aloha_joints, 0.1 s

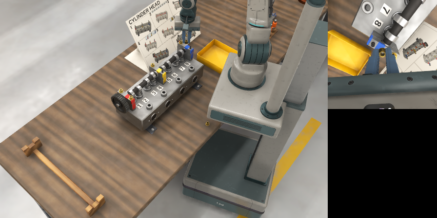R joints 71 14 62 137 -21 38 -101, 368 -78 230, -1 0 -100, 95 32 -1, 12. Torso joints 594. Base. Camera 25 1101 1312, 22 -57 -80, -93 -36 0
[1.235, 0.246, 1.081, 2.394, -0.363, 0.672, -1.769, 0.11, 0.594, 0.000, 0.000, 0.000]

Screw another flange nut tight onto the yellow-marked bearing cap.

[1.150, 0.288, 1.162, 2.373, -0.425, 0.706, -1.902, 0.06, 0.594, 0.000, 0.000, 0.000]
